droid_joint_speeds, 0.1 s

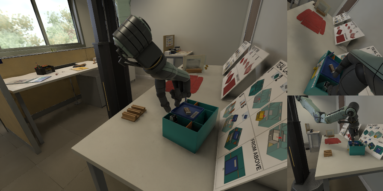R joints 38 45 54 40 -110 -110, 621 -274 930, 11 4 -99, 17 98 6, 13, tips 20 33 148, 21 79 150, 8 52 90, -13 48 80. Torso joints 686. Base. Camera 832 -624 1154, -64 64 -41, 73 68 -7

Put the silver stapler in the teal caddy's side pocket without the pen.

[0.02, -0.03, 0.06, 0.01, -0.04, 0.01, 0.87, -0.001, -0.021, 0.000, -0.009, 0.023, 0.001, 0.000, 0.000, 0.000, 0.000, 0.000, 0.000, 0.000, 0.000, 0.000, 0.00]
